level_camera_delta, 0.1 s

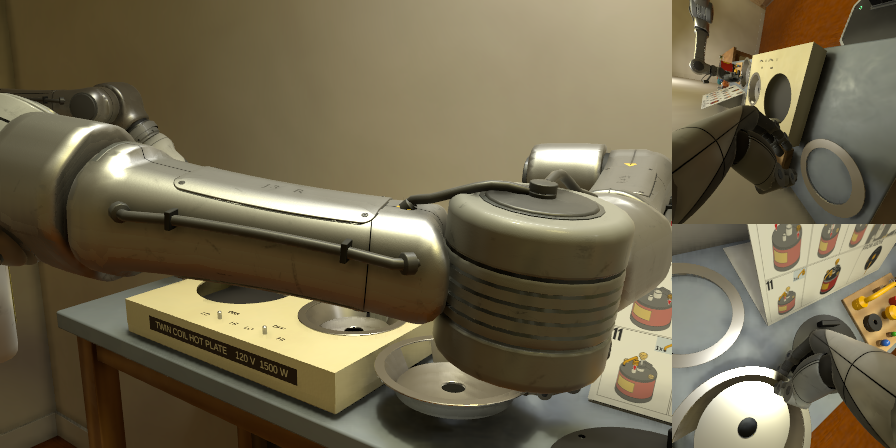R 210 353 704, -55 82 15, 80 57 -21, 0, tips 18 44 133, 25 56 135, 7 56 134, -11 44 68. L -272 265 1214, 37 82 44, -54 -19 82, 28, tips 15 -29 134, 26 -73 135, 7 -73 135, -11 -43 71. Base. Camera 412, 0 23 97, 100 2 0

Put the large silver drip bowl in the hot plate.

R499475500500500500500t506542474i494477488m498479487r500500498 L500500500t500501499i500499500m500500499r500500500 B500500500
